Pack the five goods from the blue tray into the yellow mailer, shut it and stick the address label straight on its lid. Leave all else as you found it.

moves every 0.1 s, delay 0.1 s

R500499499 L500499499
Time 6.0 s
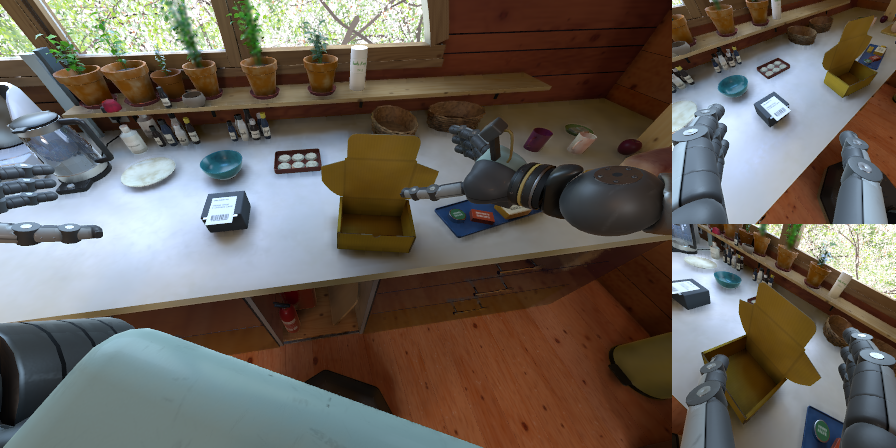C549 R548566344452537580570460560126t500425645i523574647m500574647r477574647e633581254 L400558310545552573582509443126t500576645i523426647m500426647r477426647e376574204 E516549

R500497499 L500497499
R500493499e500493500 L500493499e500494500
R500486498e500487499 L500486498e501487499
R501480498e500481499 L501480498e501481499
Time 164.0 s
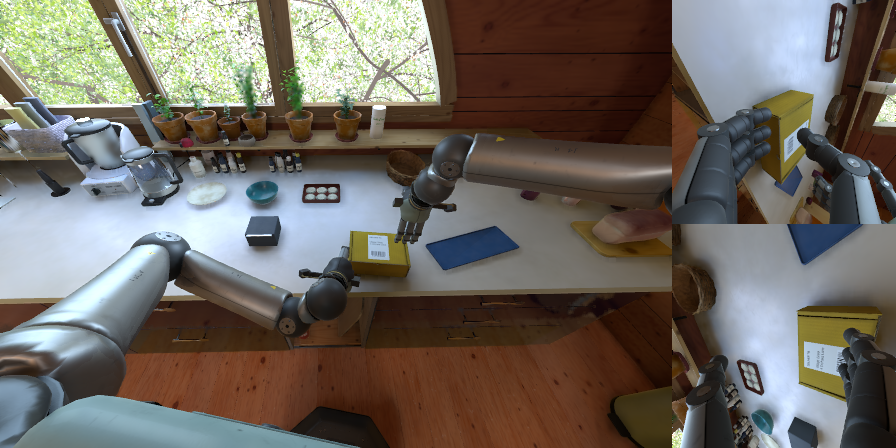C545 R556617378504586551493552415126t500424645i523574646m500575646r477574646e607534296 L505636348517561577513421560029t500524645i523477647m500477647r477477647e414588318 E509545

R511492500 L491494496
R504496500
R501499499
hold
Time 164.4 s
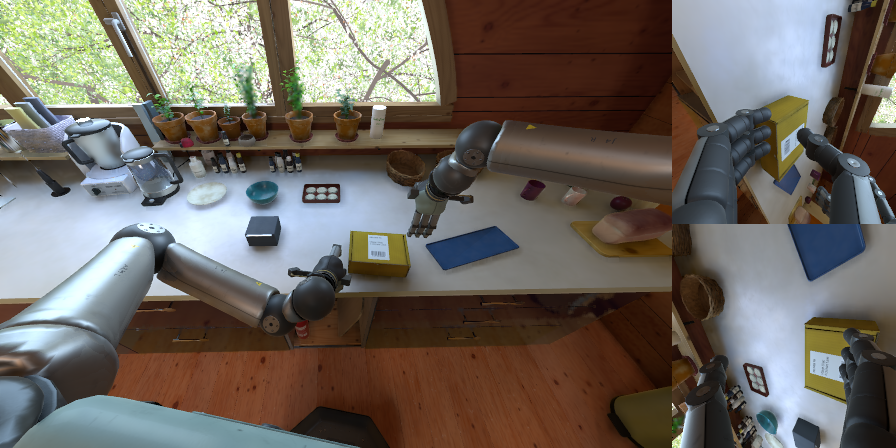C545 R562613379504586551493552415126t500424645i523574646m500574647r477574646e610532293 L501633347517561577513421560029t500524645i523477647m500477647r477477647e410584318 E509545

L500499498
hold
R499500499 L500499497
R498500499 L500499496
hold
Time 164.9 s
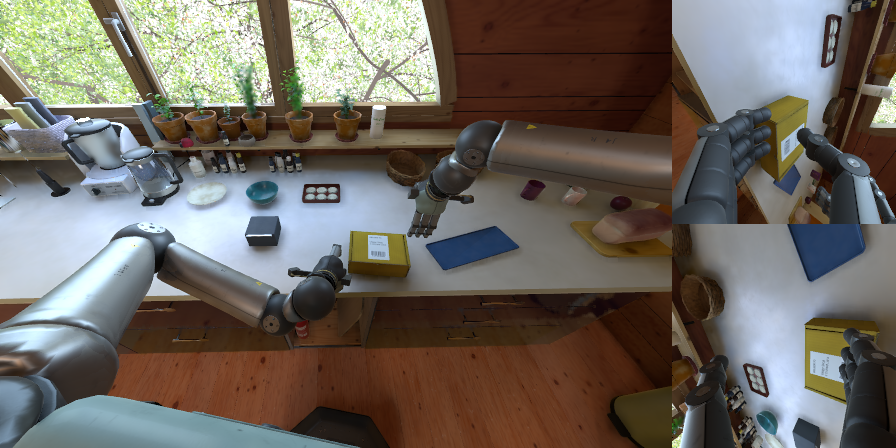C545 R562613379504586551493552415126t500424645i523574646m500574647r477574646e610532293 L501633346517561577513421560029t500524645i523477647m500477647r477477647e410584318 E509545

hold
hold
hold
hold
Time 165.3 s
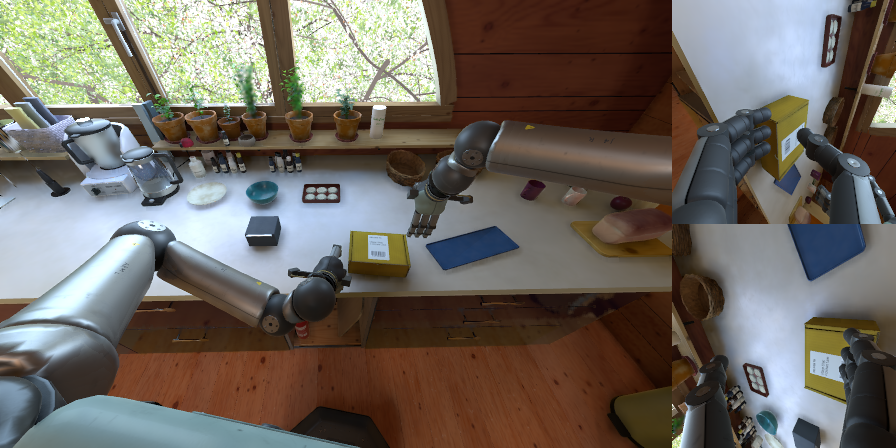C545 R562613379504586551493552415126t500424645i523574646m500574647r477574646e610532293 L501633346517561577513421560029t500524645i523477647m500477647r477477647e411583318 E509545

hold
hold
hold
hold
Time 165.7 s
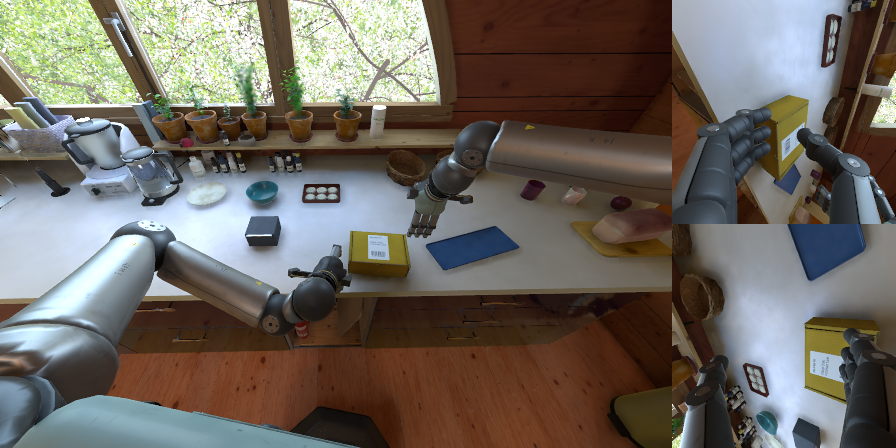C545 R562613379504586551493552415126t500424645i523574646m500574647r477574646e610532293 L501633346517561577513421560029t500524645i523477647m500477647r477477647e411583318 E509545

done
